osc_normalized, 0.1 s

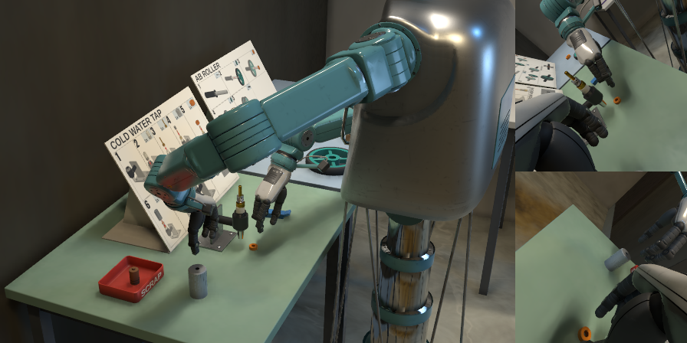R 311 113 66, 10 4 -99, 18 98 6, 20, tips 15 22 124, 15 71 126, 6 43 74. L 361 320 122, 0 0 -100, -8 100 0, 51, tips 15 -14 124, 21 -80 125, 4 -80 125. Base. Camera -300 1354 886, 41 -80 -44, -89 -45 -1

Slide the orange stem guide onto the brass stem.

[0.008, 0.024, -0.042, -0.035, -0.096, 0.043, 0.58, 0.000, 0.000, 0.000, 0.000, 0.000, 0.000, 0.000, 0.000, 0.000, 0.000, 0.000, 0.000, 0.000, 0.000, 0.000, -0.07, 0.000, 0.000, 0.000, 0.000, 0.000, 0.000, 0.000, 0.000, 0.000, 0.000, 0.000, 0.000]
